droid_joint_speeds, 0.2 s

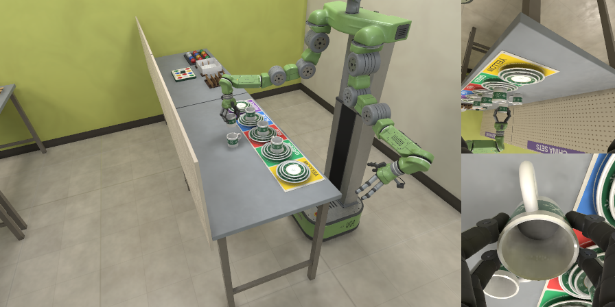R joints 14 18 51 27 143 120 -67, 596 -305 924, -1 6 -100, -97 -23 0, 52, tips 18 -34 146, 18 34 146, -18 34 146, -18 -34 146. L joints 81 1 74 16 138 165 -110, 258 541 973, 41 -53 -74, 79 61 0, 126, tips 19 101 127, 18 -102 129, -18 -102 128, -18 102 129. Torso joints 782. Base. Camera 1071 1282 1919, -22 -76 -61, -94 33 -7

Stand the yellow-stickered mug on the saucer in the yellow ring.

[0.22, -0.31, 0.59, -0.12, -0.06, 0.82, -0.42, 0.70, 0.000, 0.000, 0.000, 0.000, 0.000, 0.000, 0.000, 0.000, 0.000, 0.000, 0.000, 0.000, 0.00, 0.00, 0.00, 0.00, 0.00, 0.00, 0.00, 0.00, 0.000, 0.000, 0.000, 0.000, 0.000, 0.000, 0.000, 0.000, 0.000, 0.000, 0.000, 0.000, 0.000, 0.000, 0.000, 0.00]
